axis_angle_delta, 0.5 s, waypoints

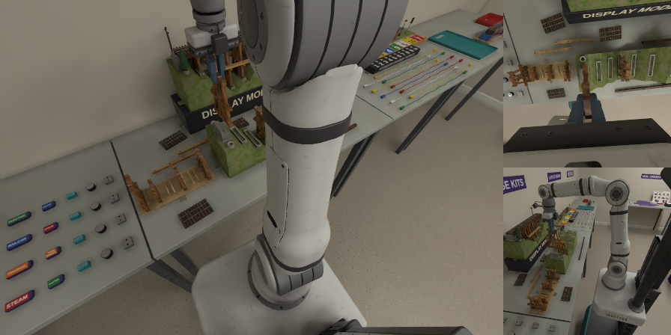R 506 -45 361, 0 1 -100, 10 -99 0, 11. Base. Head -27 53. Camera -11 117 676, 53 -27 -80, -45 -89 0

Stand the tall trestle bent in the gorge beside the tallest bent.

position: 1.3 -12.0 1.2; rotation: -0.09 0.15 0.98 0.6; gripper: 0.7
